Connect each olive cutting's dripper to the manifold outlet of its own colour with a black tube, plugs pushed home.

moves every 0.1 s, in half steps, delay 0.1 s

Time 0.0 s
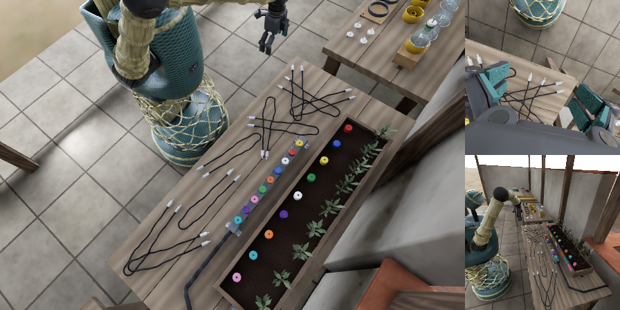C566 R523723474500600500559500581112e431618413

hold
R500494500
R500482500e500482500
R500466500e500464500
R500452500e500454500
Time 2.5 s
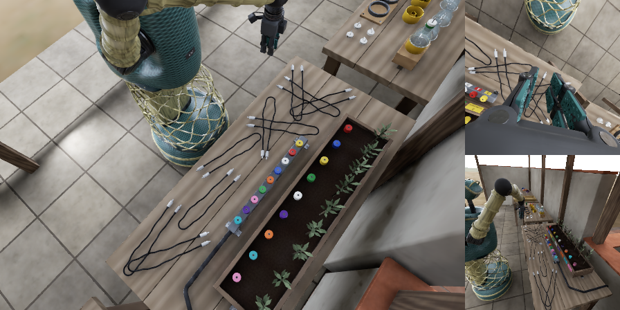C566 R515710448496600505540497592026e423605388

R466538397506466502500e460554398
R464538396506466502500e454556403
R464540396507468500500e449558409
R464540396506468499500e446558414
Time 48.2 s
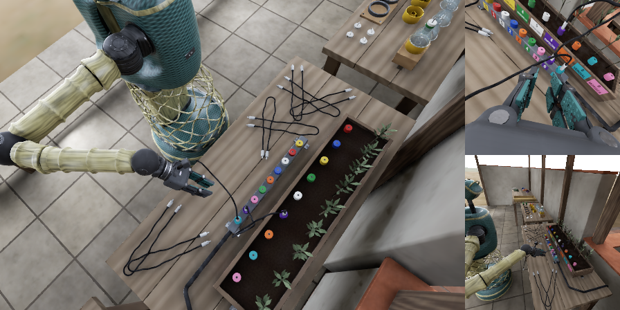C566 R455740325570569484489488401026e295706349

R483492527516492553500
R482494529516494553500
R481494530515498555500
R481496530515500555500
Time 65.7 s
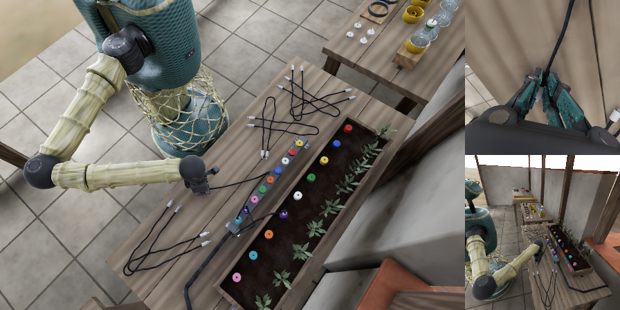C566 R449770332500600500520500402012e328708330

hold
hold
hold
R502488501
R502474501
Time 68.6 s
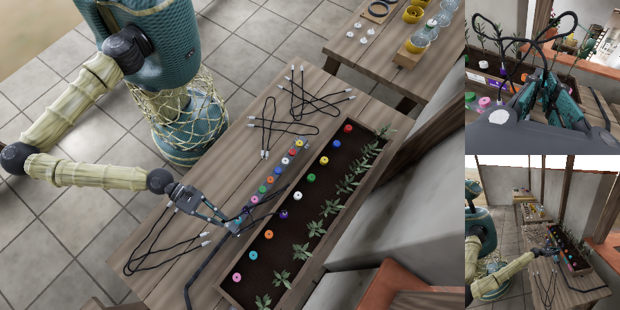C566 R472726291583518447446505416011e307709341

R551502450477512481500
R562510444480510483500
R565518443488506489500
R562524448
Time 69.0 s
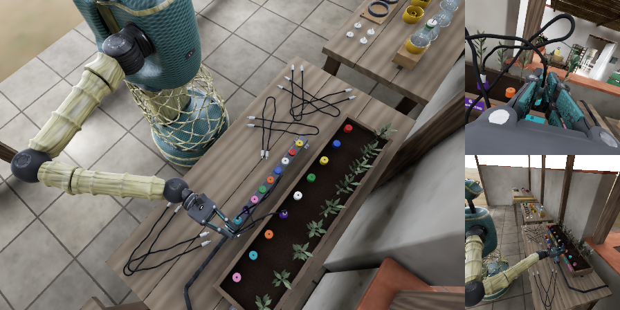C566 R483727280580499440440501420011e322709333

R552524458
R537522472
R524514483e525522493
R514508490
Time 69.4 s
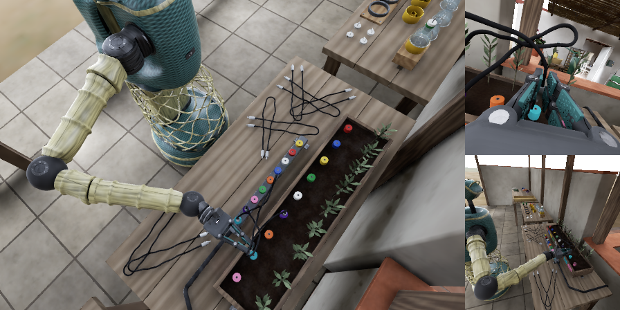C566 R493732272580498440440500420011e332712329

R508506496
R504498498
hold
R500498500
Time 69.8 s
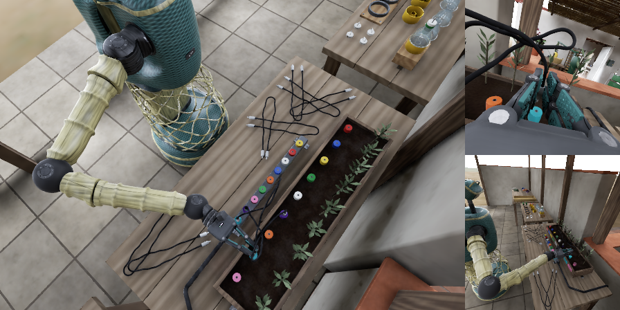C566 R495733270580498440440500420011e333713328

hold
hold
hold
hold
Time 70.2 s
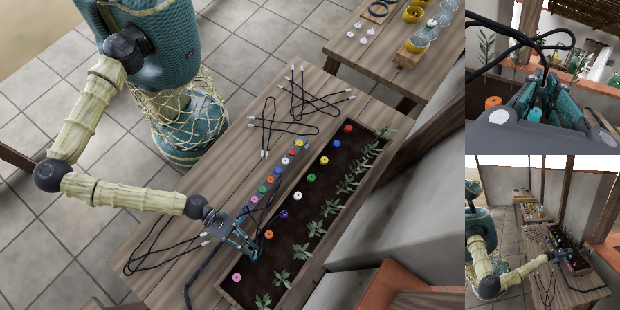C566 R495733270580498439439500420011e333713328

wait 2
R500504500
R500508497
R498516496
R498520496
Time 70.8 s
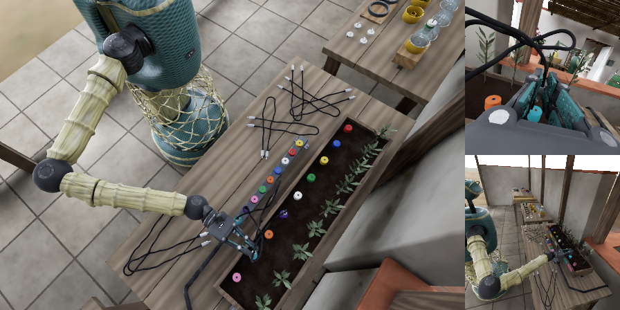C566 R495735270580498439439500420011e333713328

R498520499
R500518500
R500514503
R502512501
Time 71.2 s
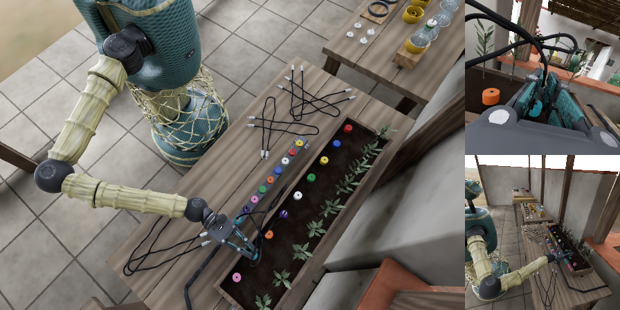C566 R494739269580498439439500420011e334714328

R502512501502500501500
R502514501
R502516501
R502518501
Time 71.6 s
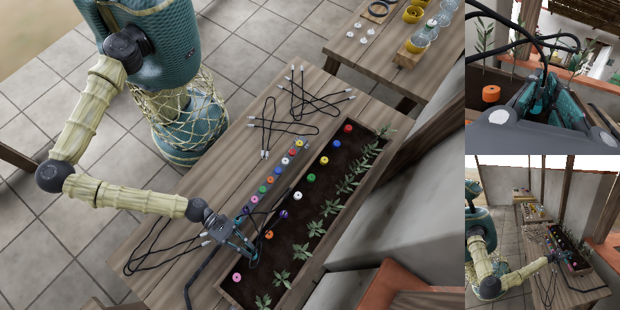C566 R494740269579498439439500421011e334715328

hold
hold
hold
hold
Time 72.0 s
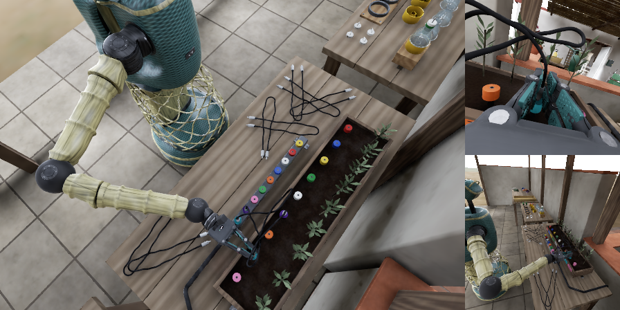C566 R494741269579497439439500421011e334715328

hold
R503524500505498506500
R503534500507498507500
R503538500507500507500
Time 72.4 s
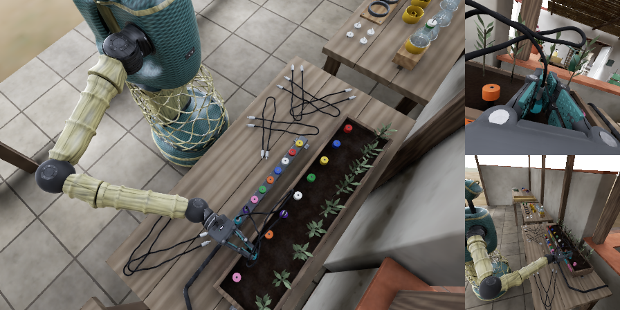C566 R494741269580499440440500420011e334715328

R503542500507500510500
hold
R503532500
R502524501505500503500
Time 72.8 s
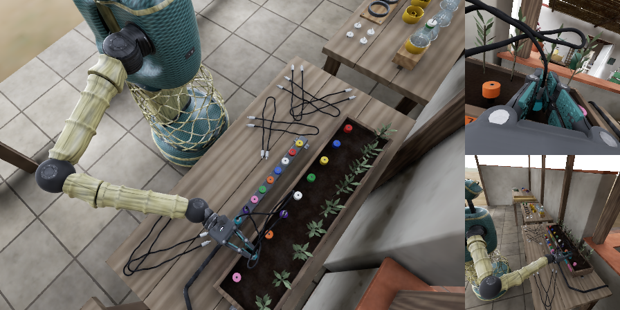C566 R494742269580500439439500420011e334715328

R502516501502500501500
R500506503500498500500
R500498503500498497500
hold
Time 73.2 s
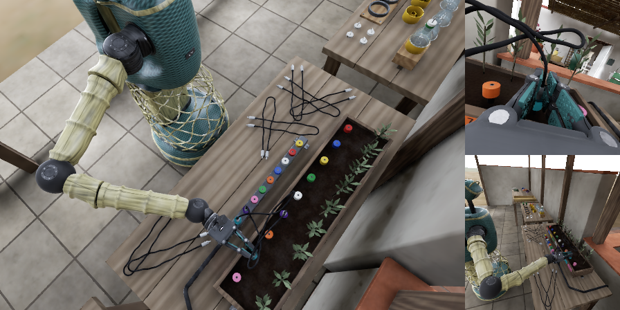C566 R494742269580499440440500420011e334715328

R500496503
hold
hold
R500496503500500500515
hold
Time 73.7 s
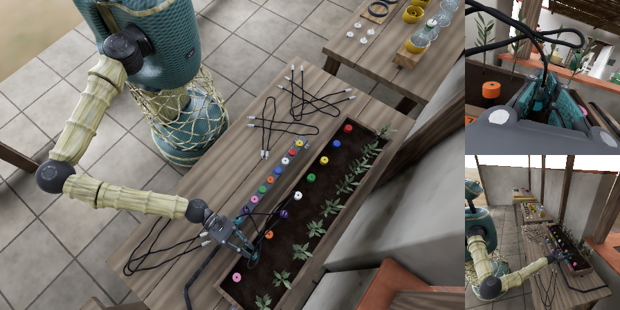C566 R494742269580498440440500420014e334715328

hold
hold
R497502505
R490500510
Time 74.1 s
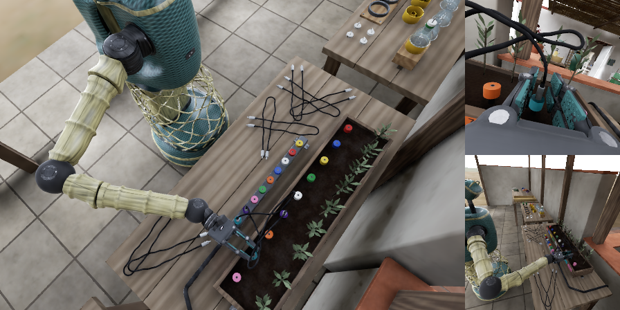C566 R494742269580498440440500420026e333715328

R477498518
R461496531
R437494546
R413490563
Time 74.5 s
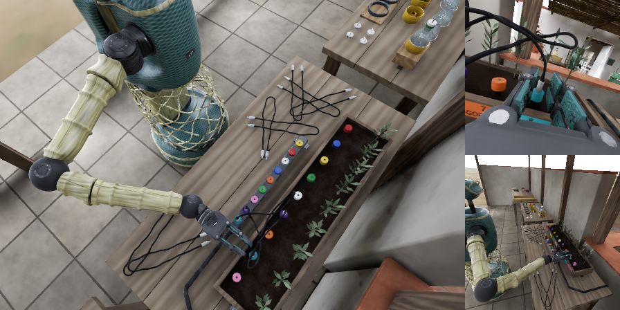C566 R485742276580499440440501420026e324714332

R396484566499498504500
R390482557503494512500
R409486538504490518500
R440494519504488522500e433482543
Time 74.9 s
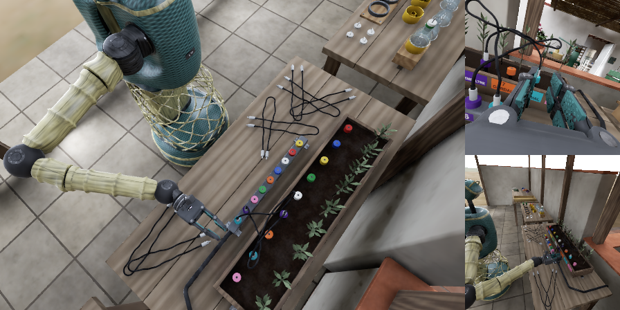C566 R463739288581506442442497418026e301710344

R465498504504488525500
R472498502503488527500
R470498501503488524500
R474498499504490522500
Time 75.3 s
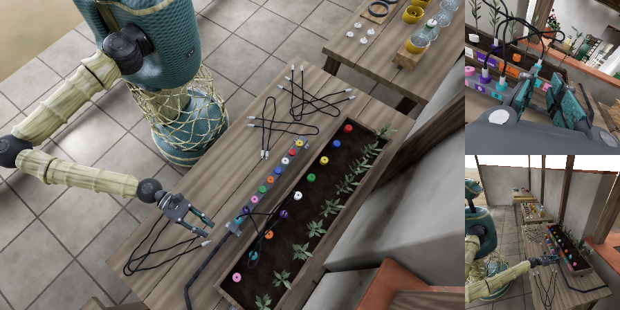C566 R456739288584522450451490414026e294706350

R478498496504492522500
R480500498502490521500e492464511
R477500498502490521500
R474500496504488525500
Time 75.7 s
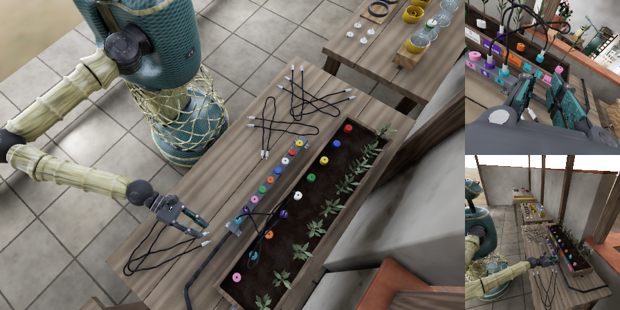C566 R451739287582535455458485411026e291701352

R472496495505488528500
R474500496505488528500
R475500494504488525500
R467502488507484532500
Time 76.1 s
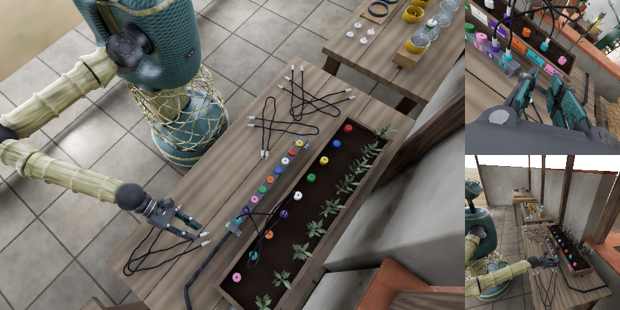C566 R445739285577552463469480407026e291695353

R451506479510480541500
R440510474513478547500
R433512469516478546500
R429514462519478546500
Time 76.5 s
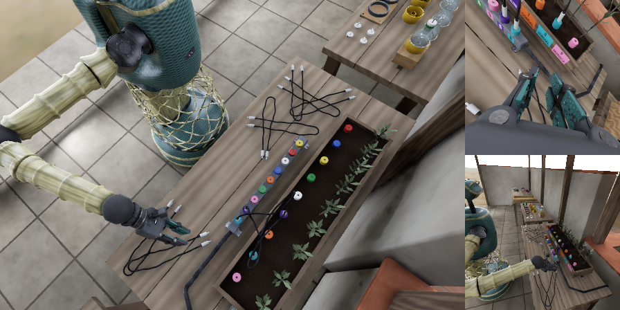C566 R433741280561577480490483402026e293697351

R422518454520478544500
R415528447518478540500
R409536438517480534500
R415544439513486529500
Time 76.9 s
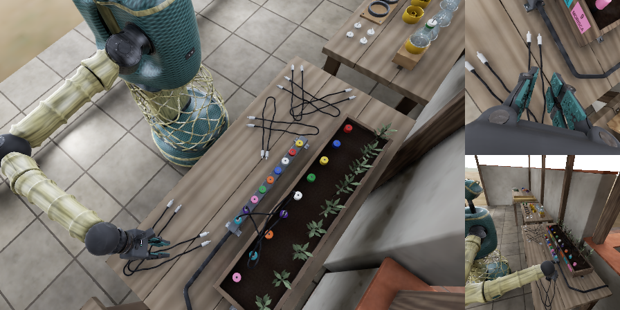C566 R414746268539592501510497401026e300703345

R430550447507490525500
R451548462500492520500
R472542480495496514500
R489530495494498508500
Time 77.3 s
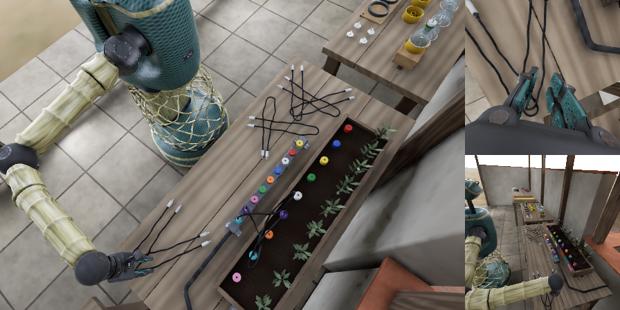C566 R402758258527596506517502401026e304706343

R499516504
R506504509498500503500
R507496510
hold
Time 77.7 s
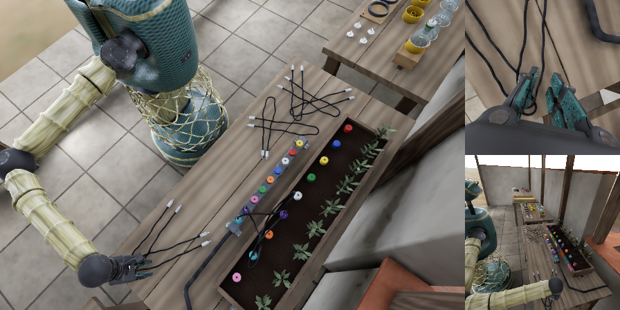C566 R401761258525597505517501401026e303706343

hold
hold
R505500503
hold
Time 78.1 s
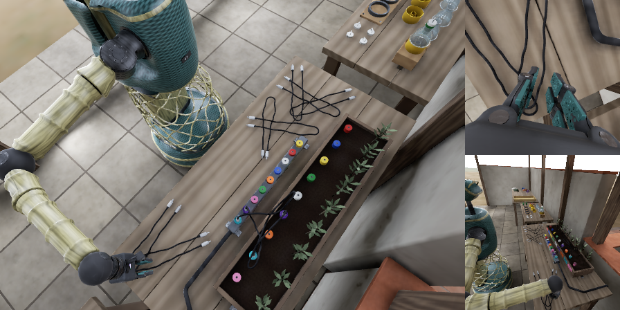C566 R402760259524597504517500401026e303706343

hold
R502504501
R503506500
hold
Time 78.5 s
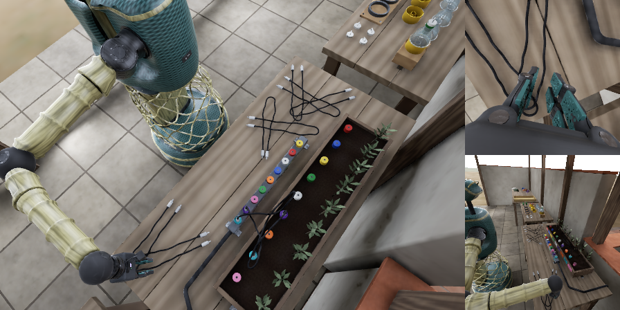C566 R402760259524597504517500401026e303706343

hold
hold
R502508501500500500494
R503514500
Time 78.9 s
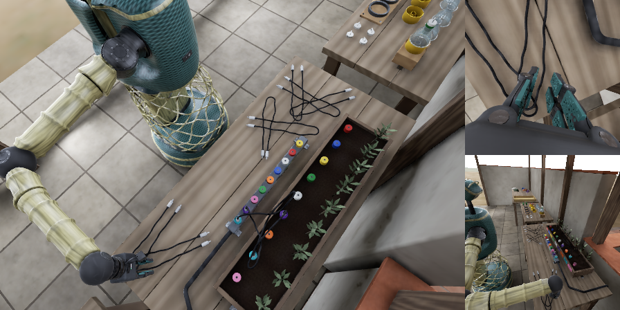C566 R402761259524597504517500401025e303706343

R504520498
R506526499
R506528502
R506528502499500502500
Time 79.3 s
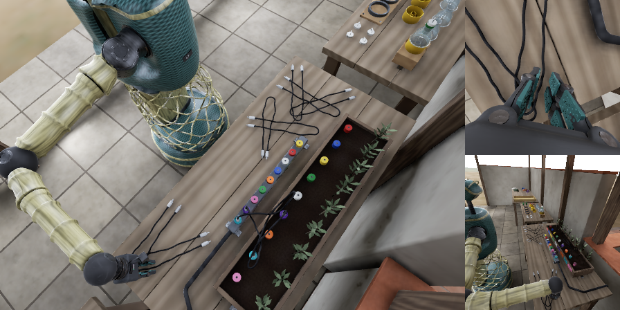C566 R403766258524597504517500401020e304707342

R504522501
R504516501
R503508502
R502504504
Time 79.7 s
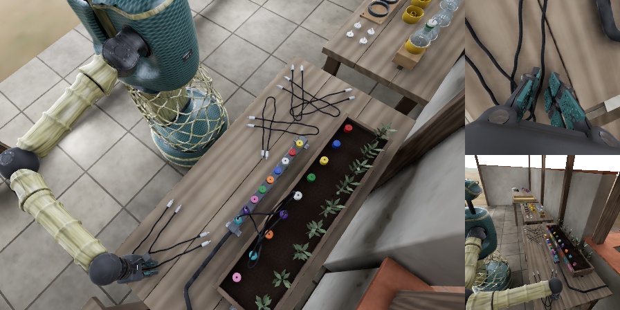C566 R404769258524597504517500401020e305707342

hold
hold
R503504502501500498490
R502504501501500498490
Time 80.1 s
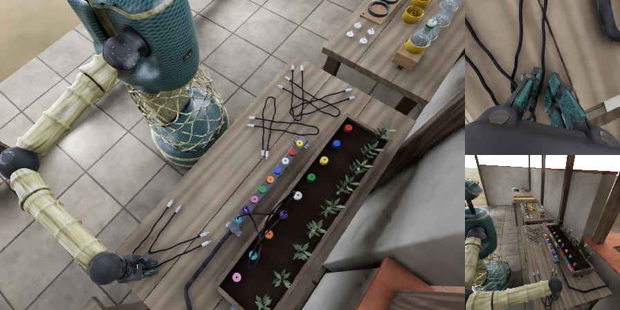C566 R404769258524597504517500401020e305707342

R502504501500500500480
hold
hold
hold
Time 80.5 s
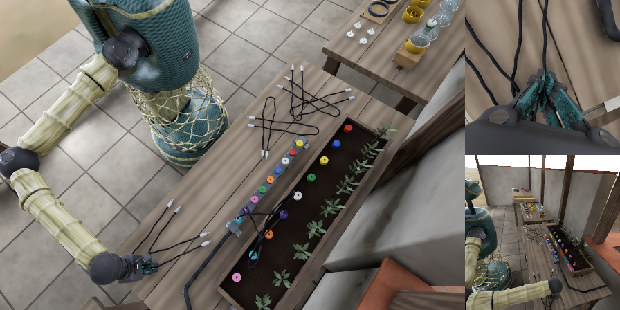C566 R404769258524597504517500401005e305707342

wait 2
R500490503
R500476503
R503454502
R508438503
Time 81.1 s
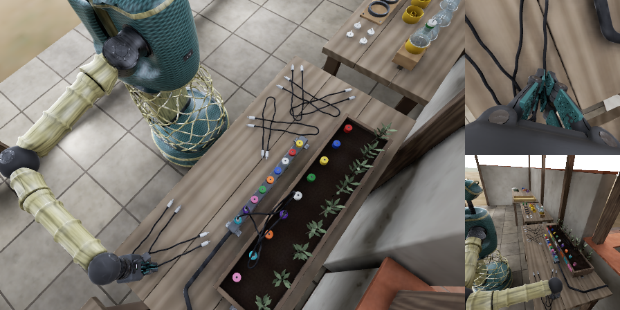C566 R404766258524597504517500401005e305707342

R513422507
R517410507
R519406508
R520408510
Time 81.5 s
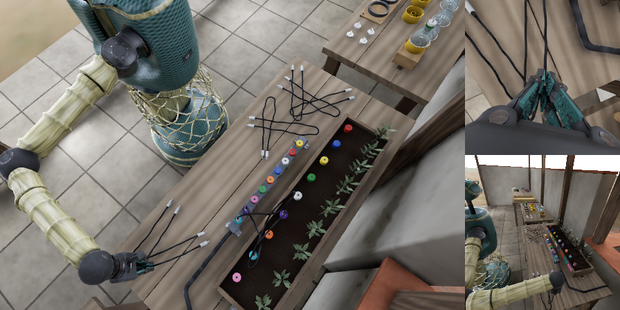C566 R405748259524597504517500401005e307707340

R522408511
R523406509
R525408510
R525410510
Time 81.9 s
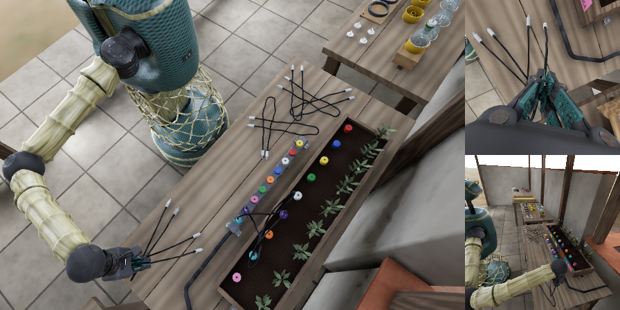C566 R409728260524597504517500401005e314708337

R526410509
R526410509e547502475
R523412509e549502476
R521416508e550498479
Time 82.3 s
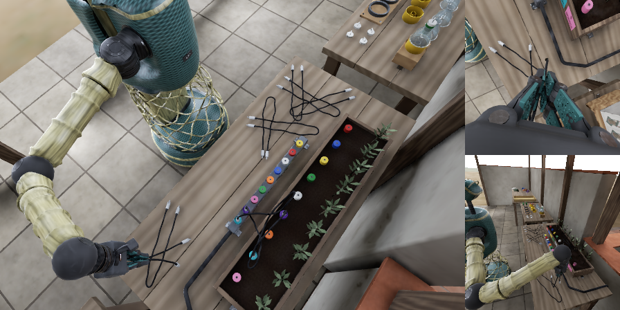C566 R414708262524597504517500401005e325707331

R517432507
R514450505
R510460503e512480497
R509462501e502468501
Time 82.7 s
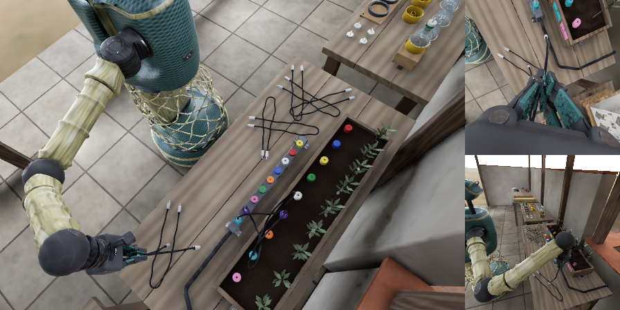C566 R418693263524597504517500402005e333704329

R506460502e499460502
R506460502e502464501
R506460502e500466503
R506460502e499462504
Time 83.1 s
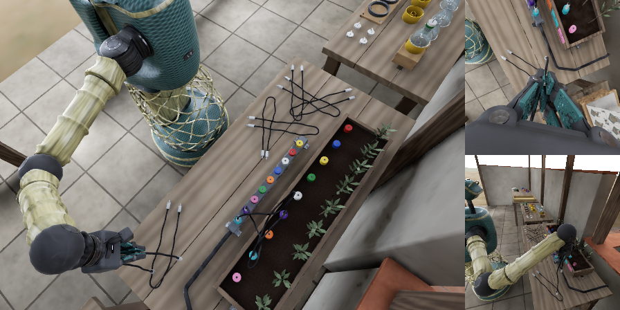C566 R420684264524597504517500402005e334696329

R504456501e502458504
R503458502e502462504
R502470501e499472504
R502480501e497482505
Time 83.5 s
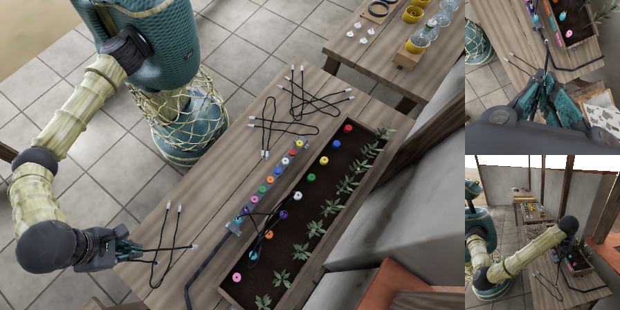C566 R421675264524597504517500401005e335687329

R502488501
R500494500
hold
hold
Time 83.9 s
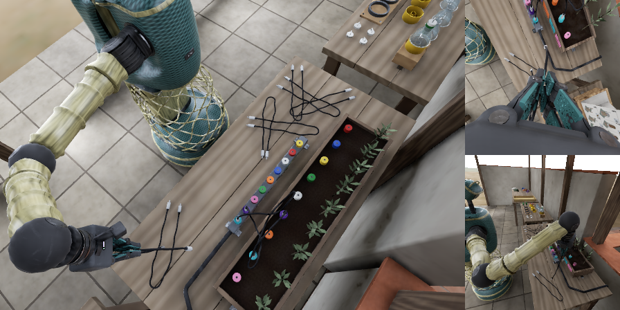C566 R421673264524597504517500402005e335685330

hold
hold
hold
R499496504
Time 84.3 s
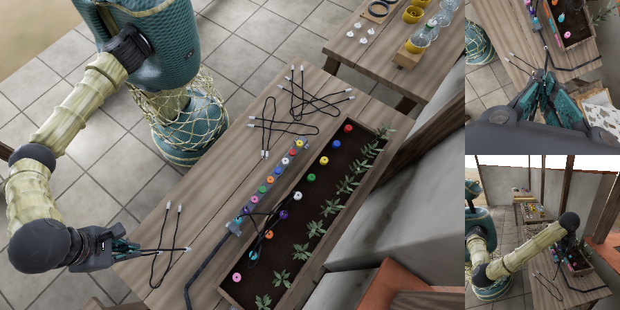C566 R421673264524597504517500402005e335685330

hold
hold
hold
hold
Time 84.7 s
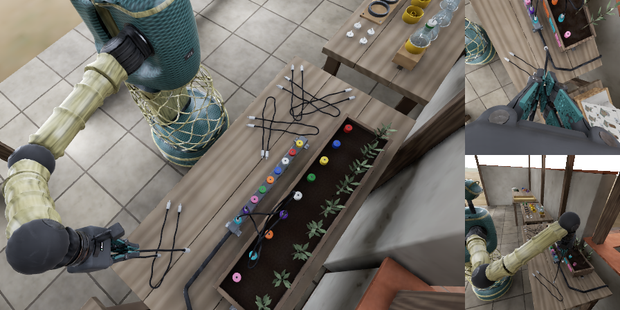C566 R420673264524597504517500402005e335685330

hold
hold
hold
hold
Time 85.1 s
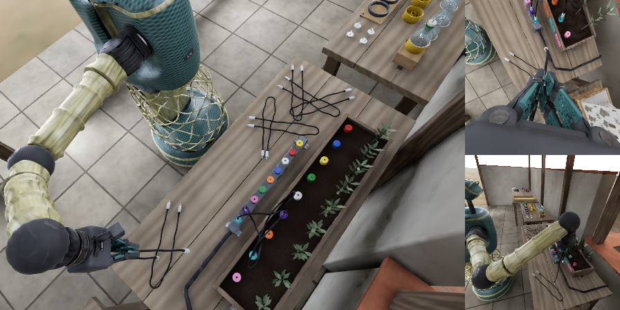C566 R420673264524597504517500402005e335685330

hold
hold
hold
hold
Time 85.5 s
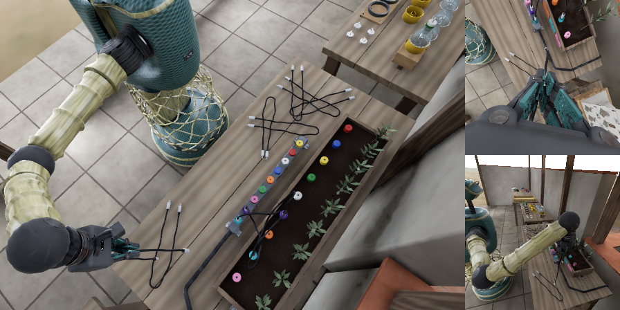C566 R420672264524597504517500402005e335685330

hold
hold
hold
hold
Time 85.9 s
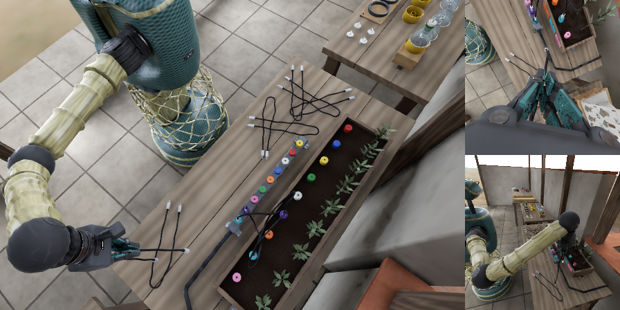C566 R420672264524597504517500402005e335685330

hold
hold
hold
R510502507
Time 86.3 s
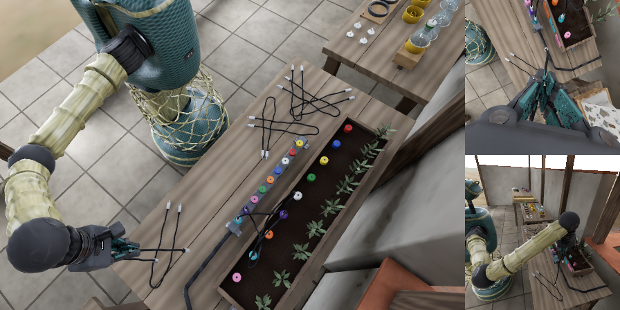C566 R420673264524597504517500402005e335685330

R518504513500502500500
R522506514500512500500
R521504512500524500500
R521504512500542500500
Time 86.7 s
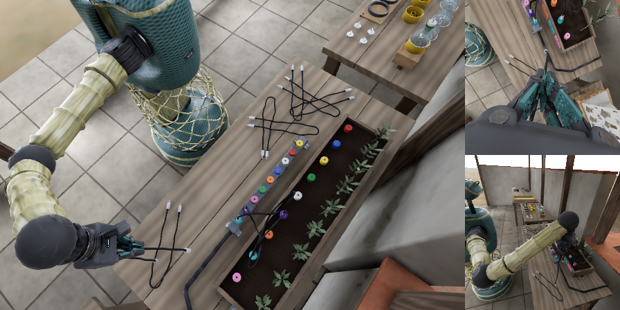C566 R424674266524597503511500401005e336685330

R522504514500558500500
R526506516500564500500
R529508518500564500500
R530508519500564500500
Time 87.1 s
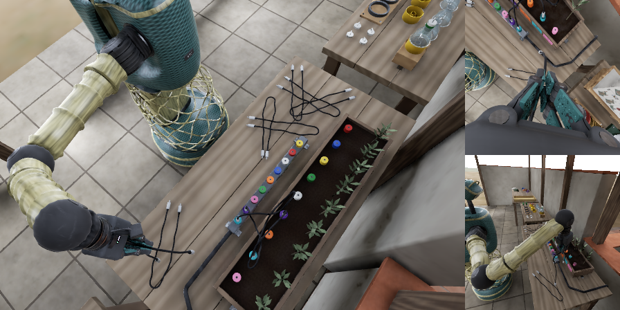C566 R429675268523597493469500405005e335685330

R530508517498566499500
R525506513498566499500
R521506512500566500500
R518508513500564500500
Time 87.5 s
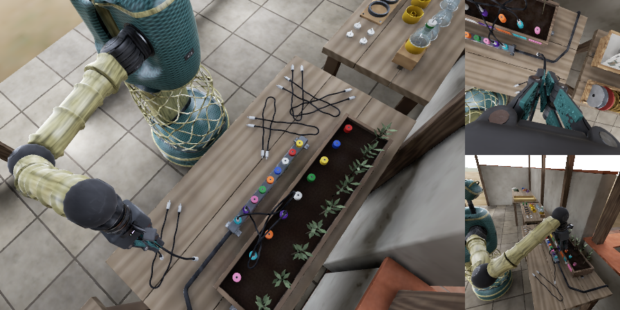C566 R435676271517597482427500431005e336684330

R516508512500564500500
R513510512500566500500
R512512511500566500500
R512514511500566500500e509470504
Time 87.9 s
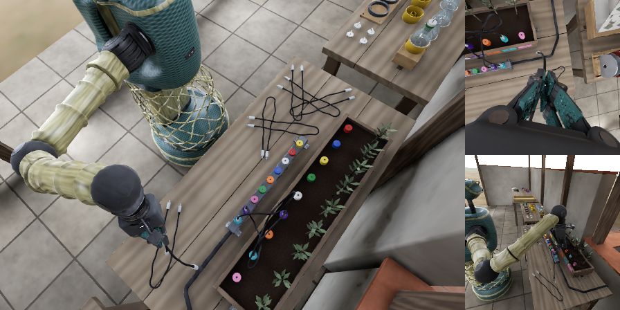C566 R439678275506597476403500474005e340682329

R512516514500566500500e506454509
R515512523500564500500e506448512
R521516530500564500500e511446513
R529524538498566499500e516446512
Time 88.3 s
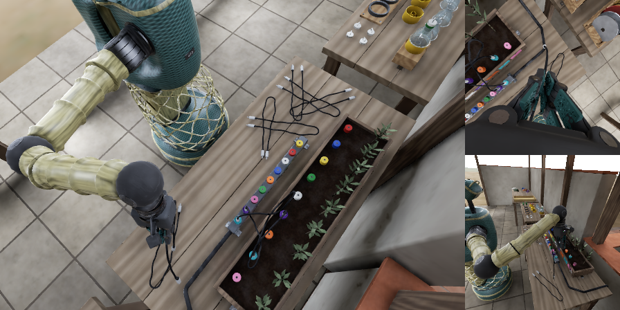C566 R441682278494597477403500523005e342671331

R537534548498564499500e520442514
R541540559500550500500e517442517
R539542565501534498500e514446518
R531542577501518498500e505470511
